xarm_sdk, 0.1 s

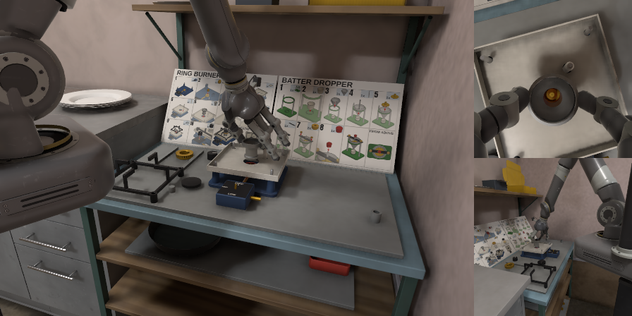R 606 66 915, 40 9 -91, 21 -98 0, 50, tips 0 -38 175, 30 95 176, 0 36 178, -30 95 176. Base. Camera -9 -561 1231, 61 68 -39, 75 -66 2
arm.set_servo_cartesian([605.9, 65.7, 914.9, -180.0, -24.4, 12.1])
arm.set_gripper_position(280)
arm.move_thumb(0.0, -37.7, 175.4)
arm.move_index(30.3, 95.1, 176.3)
arm.move_middle(0.0, 35.7, 177.7)
arm.move_ring(-30.3, 95.4, 176.0)
base.move(0.0, 0.0, 0.0)

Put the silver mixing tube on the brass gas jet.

arm.set_servo_cartesian([605.1, 66.2, 911.8, -180.0, -24.4, 12.1])
arm.set_gripper_position(196)
arm.move_thumb(0.0, -13.7, 168.4)
arm.move_index(30.3, 95.5, 176.3)
arm.move_middle(0.0, -2.0, 164.4)
arm.move_ring(-30.3, 96.0, 175.7)
